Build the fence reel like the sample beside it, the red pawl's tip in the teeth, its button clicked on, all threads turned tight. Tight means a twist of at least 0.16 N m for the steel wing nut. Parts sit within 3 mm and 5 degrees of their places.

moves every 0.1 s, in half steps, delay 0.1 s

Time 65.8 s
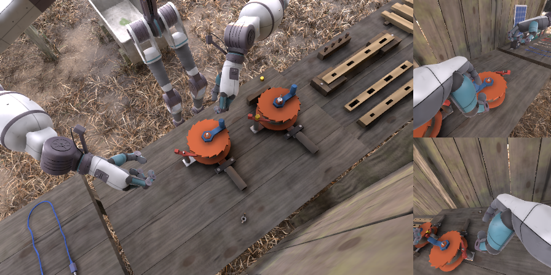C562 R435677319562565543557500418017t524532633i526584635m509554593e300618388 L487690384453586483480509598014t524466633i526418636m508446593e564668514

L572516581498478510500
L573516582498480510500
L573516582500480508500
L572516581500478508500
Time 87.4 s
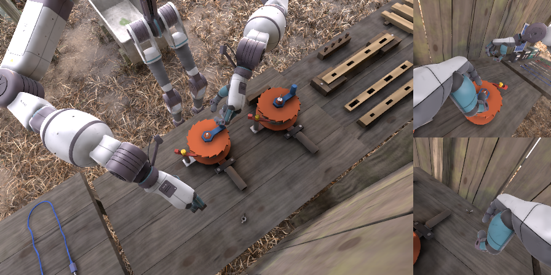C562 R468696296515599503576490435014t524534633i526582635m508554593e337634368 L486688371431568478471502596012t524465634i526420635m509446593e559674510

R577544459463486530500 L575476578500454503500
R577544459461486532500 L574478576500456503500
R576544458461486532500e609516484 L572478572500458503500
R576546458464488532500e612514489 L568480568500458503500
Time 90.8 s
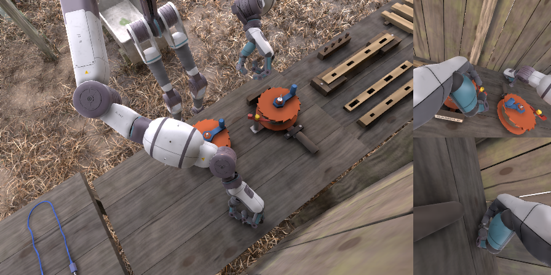C562 R507728283474580446590500457005t524539633i527575635m508554593e395652366 L518678401456565439419500559012t524465634i526420635m509446593e553679555

Rt501502498i501497498m500499496
hold
Rt501504499i501496499m500500496
Rt500502500i500498500m500500496
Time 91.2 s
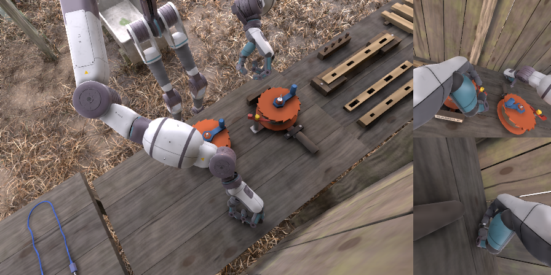C562 R506728283474580446590500457004t524539632i527574634m508553589e395652366 L517678401456565439419500559012t524465634i526420635m509446593e553679555

Ri500499501m500500496
R500498500i500499500m500500497
R500488500m500501498
R499478504m500501500
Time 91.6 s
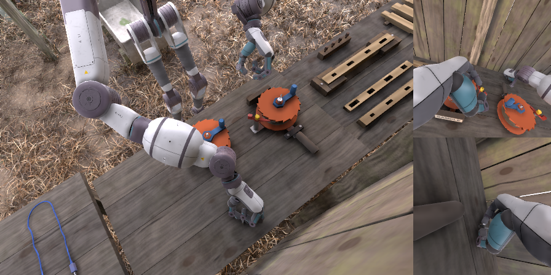C562 R506728283474580446590500457004t524539633i527574635m508554584e395652366 L518678401456565439419500559012t524465634i526420635m509446593e553679555

R497470511
R491468520e476486492
R485466534500502500500e466486491
R482462551
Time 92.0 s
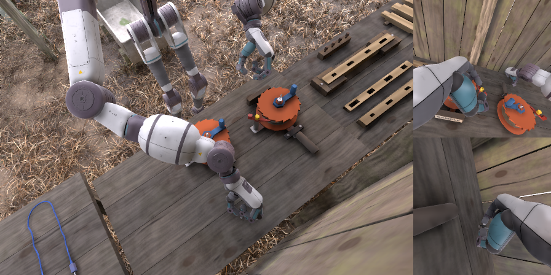C562 R505721286474580446590500457004t524539633i527574635m508555585e391650364 L518678401456565439419500559012t524465634i526420635m509446593e553679555

R473464567501504501500
R470458579
R469454586501504501500i500498499m500500499e446490499
R466454588501506501500t501503499i500497499m500500498e451488498
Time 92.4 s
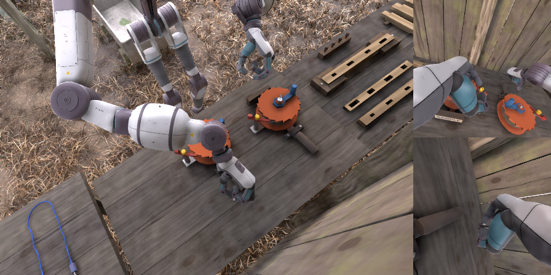C562 R499712302473580446590500455004t524539633i527574635m508555585e380649364 L518678401456565439419500559012t524465634i526420635m509446593e553679555

R466454588501506501500m500500497e455490499
R464456590t501504499m500501497e460494502
R466452588501506501500m500501497e466492502
R466454588t501505499i501496499e473492501
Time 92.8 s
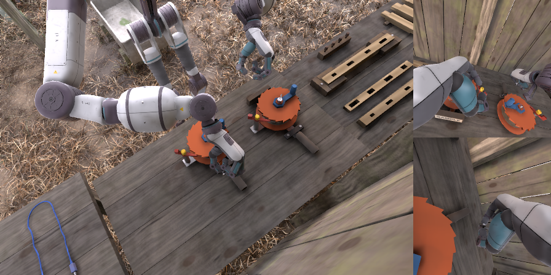C562 R491702321472580447588500453004t525540633i527573635m508555581e369647364 L518678401456565439419500559012t524465634i526420635m509446593e553679555

R466456591503504503500m500500498e476496501
R466458591503506503500e482498501
R467466590501506501500e486500503
R467480587501506501500e490506504
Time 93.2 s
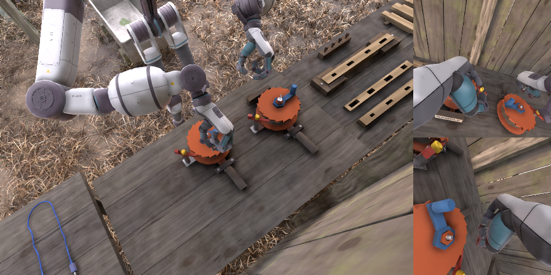C562 R483692341470581449587500450004t525540634i527573635m508555579e363645364 L518678401456565439419500559012t524465634i526420635m509446593e553679555

R472506574e494516508
R479530556501504501500e498522513
R488538531
R497534514t500503498i500497499
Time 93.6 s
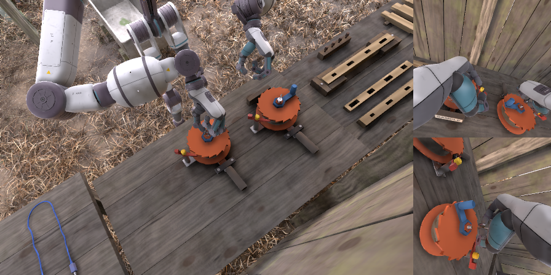C562 R477695355469581450585500448004t525540634i527573635m508555579e360648366 L517677401456565439419500559012t524465634i526420635m509446593e553679555

R500524503m500500502
R501508501501500501500t500502499i500498499m500500503
Rm500499504
Rm500499504
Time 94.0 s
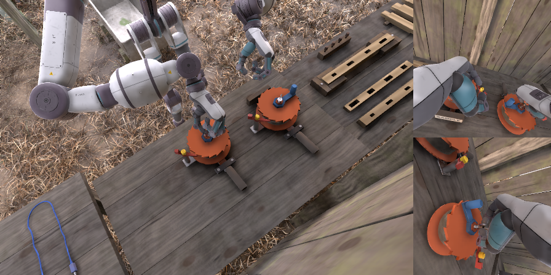C562 R477699356468581450585501447004t524540633i527573636m508555581e360650367 L518678401456565439419500559012t524465634i526420635m509446593e553679555

hold
R500502500
R500502500499500501500
R500504500
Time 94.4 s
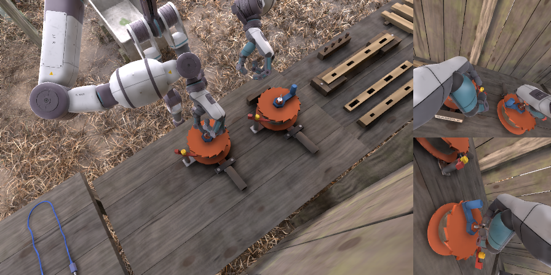C562 R477699356468581450585501447004t524540634i527573636m508554584e360650367 L517678401456565439419500559012t524465634i526420635m509446593e553679555

R500504500
R499504499
R499506499
R500506500
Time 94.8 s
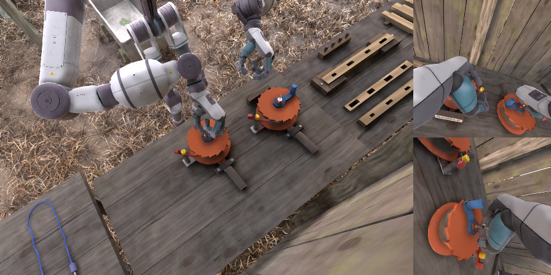C562 R477700356468580450585502447004t524540634i527573636m508554584e360651367 L518678401456565439419500559012t524465634i526420635m509446593e553679555

R500506500
hold
hold
hold
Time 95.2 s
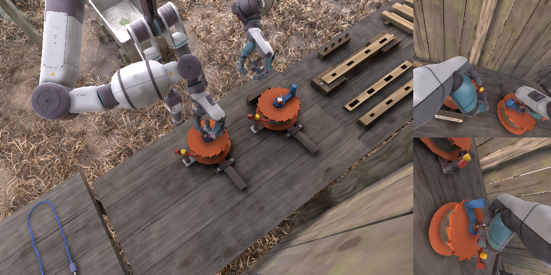C562 R477701356467580450585502447004t524540633i527573635m508554584e360651368 L518678401456565439419500559012t524465634i526420635m509446593e553679555

R500502500499504504500t500501500i500499500
R501504501496508507500t500499500i500499500
R501504501497506506500i500501500
R500498500t500499500
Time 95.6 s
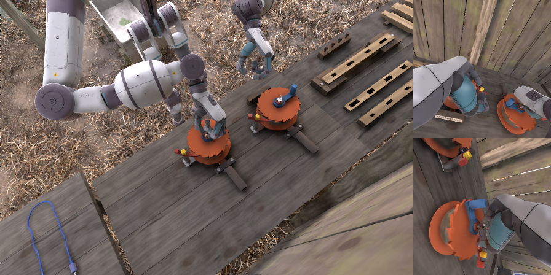C562 R477701356463578450583503444005t524539634i527573636m508554584e363652368 L518678401456565439419500558012t524465634i526420635m509446593e553679555

R494484494t500499500i500502500
R492470489t500498500
R489460486t500496500i499505500m500500501e490474490
R488458484t500498500m500500504e489472488
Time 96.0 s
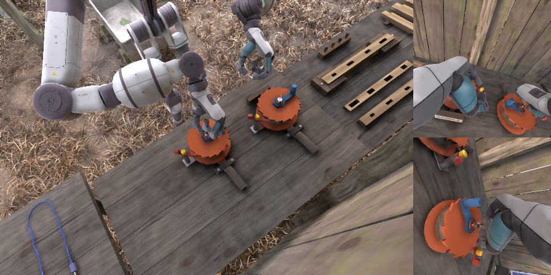C562 R476697355463578450583504444007t524537634i527575636m508554585e363651367 L517678401456565439419500559012t524465634i526420635m509446593e553679555

R490462484m500500506
R493472490t500501500m500500506
R497482494m500500504
hold
